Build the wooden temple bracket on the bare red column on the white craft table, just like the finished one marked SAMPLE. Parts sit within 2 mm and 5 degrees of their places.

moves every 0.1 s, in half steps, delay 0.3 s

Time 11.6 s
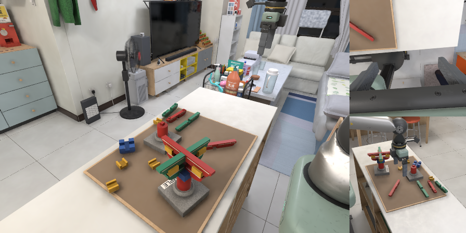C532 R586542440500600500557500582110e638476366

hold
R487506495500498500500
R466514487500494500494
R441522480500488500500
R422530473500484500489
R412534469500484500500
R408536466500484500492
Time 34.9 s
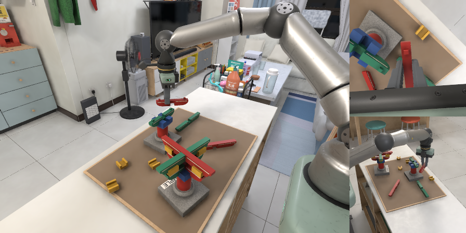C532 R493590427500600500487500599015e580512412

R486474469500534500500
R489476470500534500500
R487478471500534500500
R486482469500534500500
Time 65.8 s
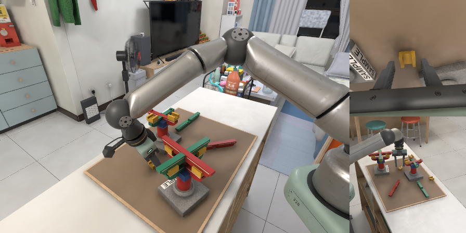C532 R484619371530593523438500579047e543527389

hold
hold
R500500500500498500460
R500500500500498500460
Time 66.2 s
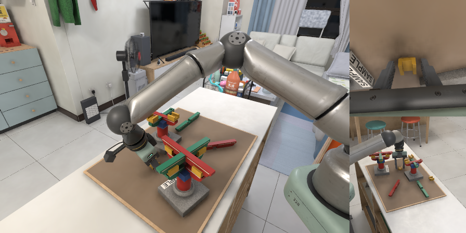C532 R484622371530593523438500579047e542530390

R500500500500500500467
hold
R500488500
R500468500
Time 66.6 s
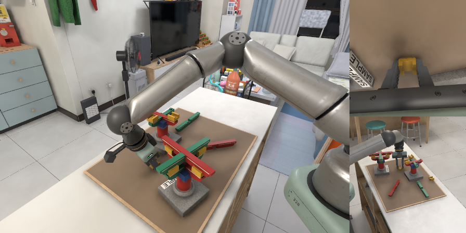C532 R484622371530593523437500578029e542530390

R500456500
R500456500
R500468500
R500486500
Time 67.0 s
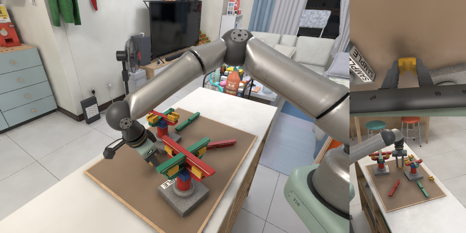C532 R484617371530593523438500578029e543528389

hold
hold
R500476500
R501448502
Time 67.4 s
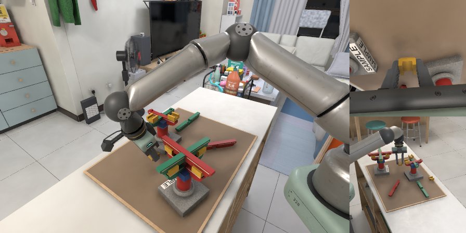C532 R484612371530593523438500578029e544524389

R502422510500498500500
R504408520500496500500
R512406536500494500500
R519414553499492498500
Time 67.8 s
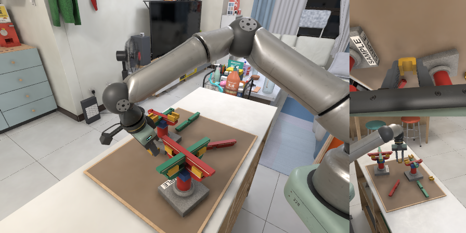C532 R484604372529593523437500578029e546521389

R522428569499488498500
R524438579500486500500
R527450586502486499500
R530464592502486499500
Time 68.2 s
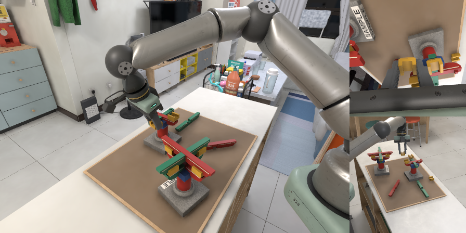C532 R487584381528593524433501574029e554512389

R530482594500484500500
R530500594500484500500
R523532573502488499500
R514556546502492499500
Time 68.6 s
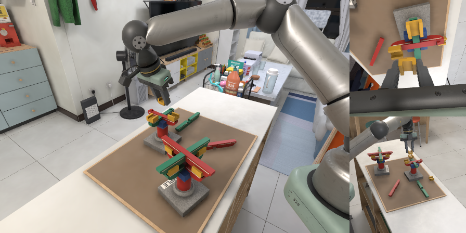C532 R493574401525593528425501566029e565507394

R507554521
R503540507501498502500
R500522500
hold
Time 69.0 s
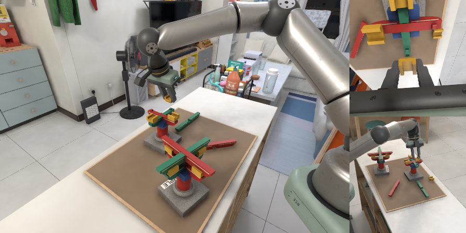C532 R497582415524592530420501560029e572509400

hold
hold
R500504500
R501508497
R501508497
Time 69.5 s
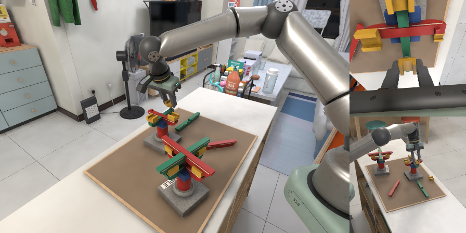C532 R497586415523593530420500559029e572511401

R500508500
R500510500
R499510498
R499506498
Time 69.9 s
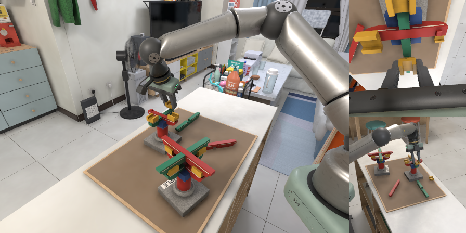C532 R498588415523593530420500560029e572512401

R500506500
hold
hold
hold
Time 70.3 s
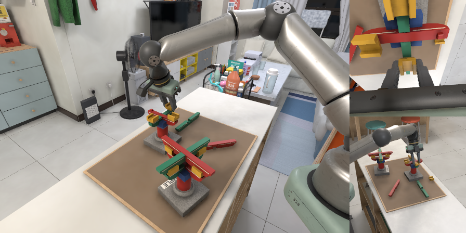C532 R497589415523593530420500559029e572513402

R500500500500500500515
hold
hold
hold
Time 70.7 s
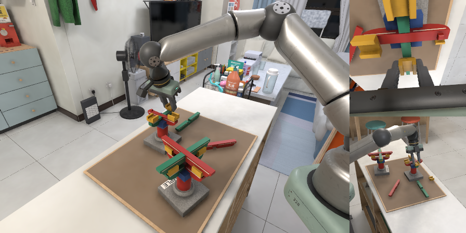C532 R497590415523593530420500559032e572513402

R500488500
R499468503498500501500
R492456512495500504500
R481458530489500509500
R471478548481500513504
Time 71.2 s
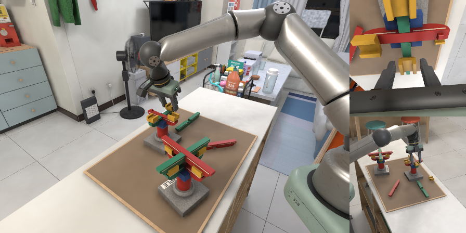C532 R497589415523593530420500559044e572512402

R461508561477500517500
R457538565475500518500
R459558562478500519500
R466574552481500517500
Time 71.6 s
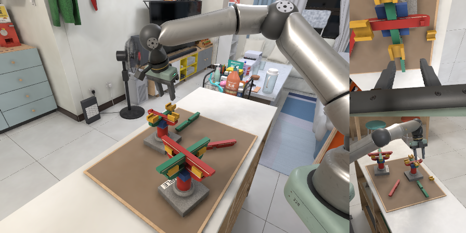C532 R493581421517596522420500559044e573513403

R476584539486500513500
R485588524492500508500
R492586512497500503500
R496572506e493530505
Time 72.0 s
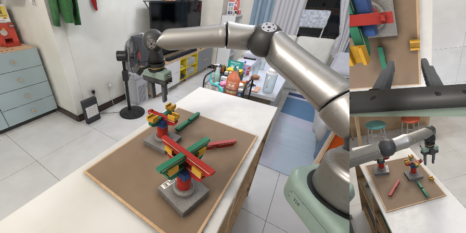C532 R485592434504600505420501559048e570528410

R496552502e493510499
R500528500e497498497
R500510500498500501500e499496498
hold
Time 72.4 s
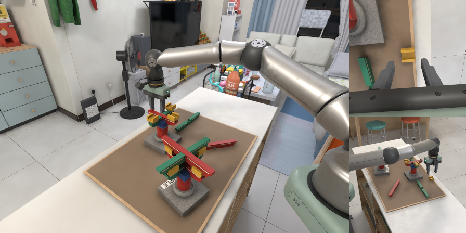C532 R482611438501600500420501560048e568539412

R500500500
hold
R500504500
R500514500
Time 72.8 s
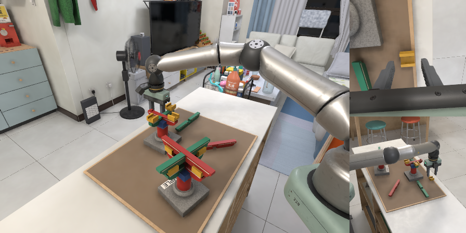C532 R482615438500600500420501559048e567539412

R500524500
R500532500
R500532500
R502524499
R502514499
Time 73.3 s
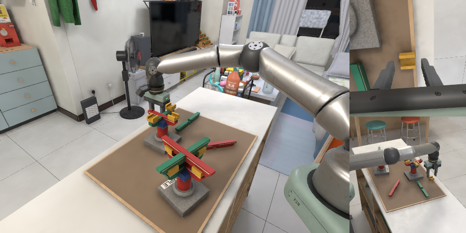C532 R482617438501600500420501560048e567540412

hold
hold
R500500500502500499460
R500500500502500499460
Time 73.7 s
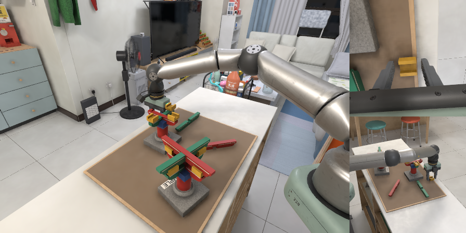C532 R482623438501600500420501560048e567543413

R498500501500500500463
hold
R500496500
R500478500
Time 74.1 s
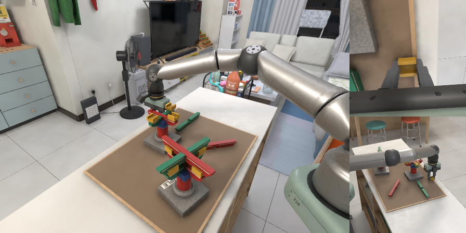C532 R482623438501600500420500560029e566543413

R500460500
R500456500
R500460500
R499476498
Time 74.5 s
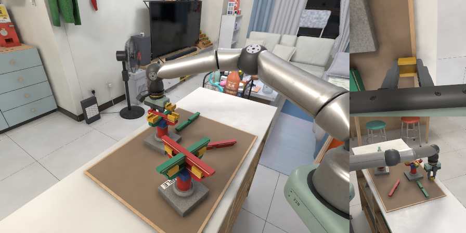C532 R482621438501600500420500560029e567542412

hold
hold
hold
R499478494
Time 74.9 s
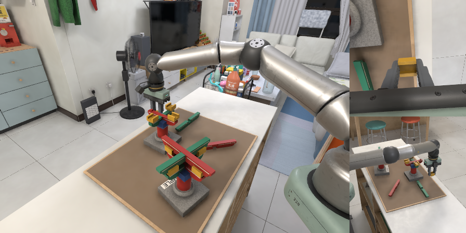C532 R482613438501600500420500560029e567538412

R498454486
R497434469
R494426452
R492420442
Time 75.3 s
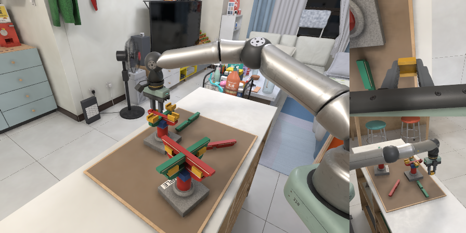C532 R482609437501600500420500560029e567537412

R490422439
R490430439
R491442440
R493470450
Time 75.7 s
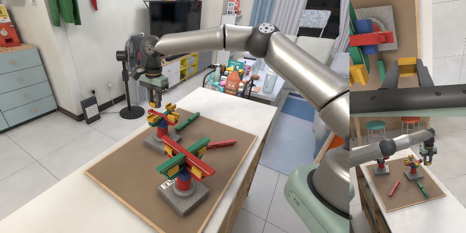C532 R481593426501600500420500560029e569527408

R495498465
R497520479
R499528492
R500520500
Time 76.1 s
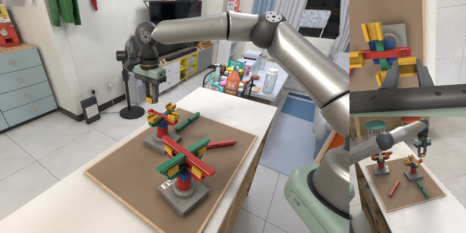C532 R479583415501600501420500560029e569519404

hold
hold
hold
R500504500
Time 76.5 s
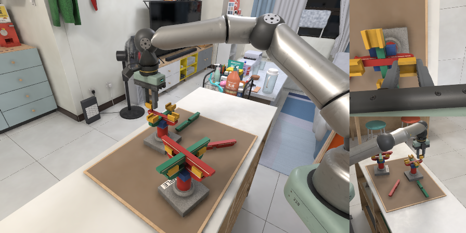C532 R479588412501600500420501560029e568520405

R501506502
R501508502
R500508500
R500508500
R500508500
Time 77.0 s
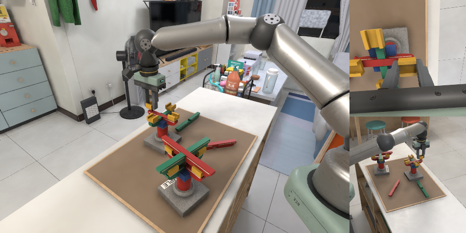C532 R479588412501600500420501560029e568520405

R500508500
R500506500
R502504499
hold
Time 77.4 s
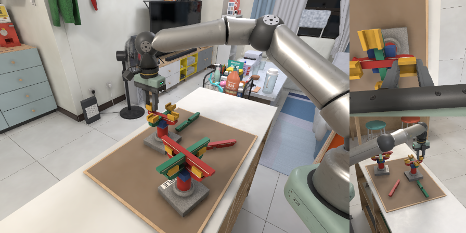C532 R479590412501600500420501560029e568521405

hold
hold
R500500500500502500515
hold
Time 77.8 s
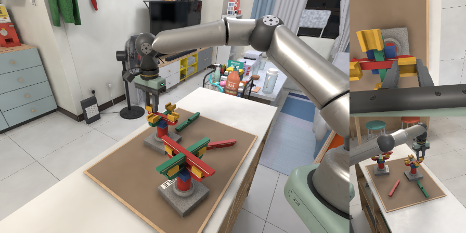C532 R479591412501600500420500560029e569521406

hold
hold
R501488502
R503466503500498500500
R518454512500498500496
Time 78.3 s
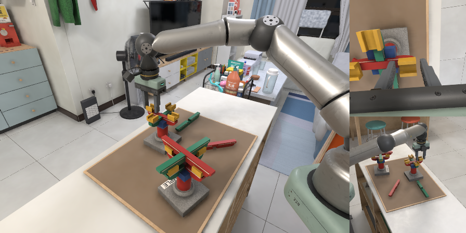C532 R479591412501600500420501560044e569521406

R541456528
R562472541500502500490
R575492550
R578512553498502501500
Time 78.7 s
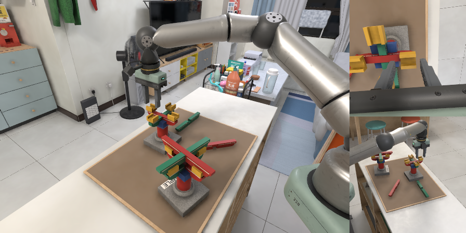C532 R480586413501600500420500560044e571518405

R578526553
R575538550500502500500
R571550547
R562562541
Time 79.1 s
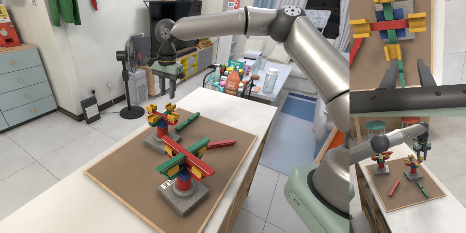C532 R496582424500600500421500561034e585515409

R550574535
R536580523
R522582514500502500500
R510572507
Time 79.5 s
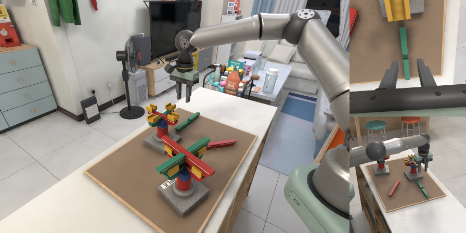C532 R511591434500600500421500562034e598518413

R503552503
R500528500
R499510498
hold
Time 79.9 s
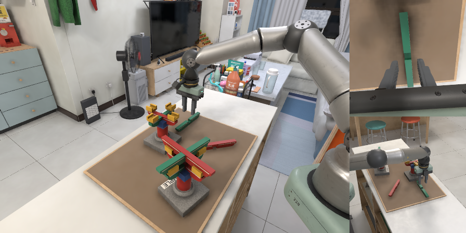C532 R517611438500600500422500562034e601526417

hold
hold
R500510500
R500522500
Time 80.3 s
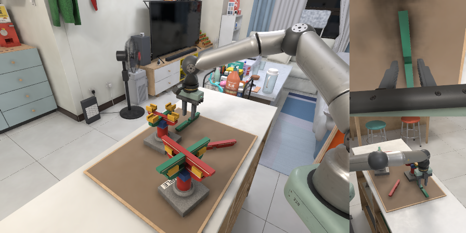C532 R518614438500600500422500562034e601527418

R500532500
R500534500
R500526500
R500518500
